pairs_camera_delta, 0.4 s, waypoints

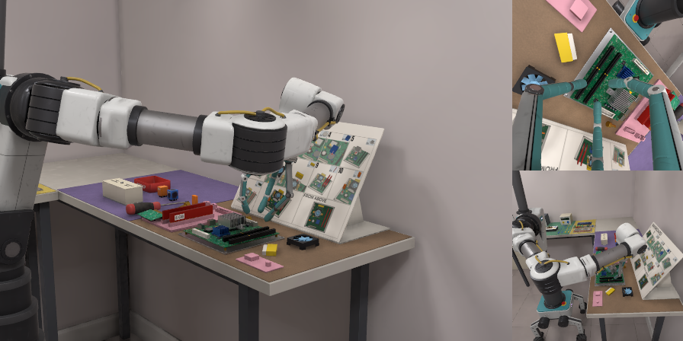R 7 97 1603, -32 91 28, -70 -42 58, 43, tips 0 -28 200, 24 14 200, -24 14 200. Base. Camera 510, 0 -98 -21

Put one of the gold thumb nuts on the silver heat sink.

position x=-12 y=-24 z=+108 rotation rx=+16.0 ry=-29.2 rz=-9.7 grip=-18 thumb thumb_x=+0 thumb_y=+6 thumb_z=-2 index index_x=-6 index_y=-3 index_z=-2 middle middle_x=+8 middle_y=-4 middle_z=-2 | base forward=+0 left=+0 turn_left=+0.0
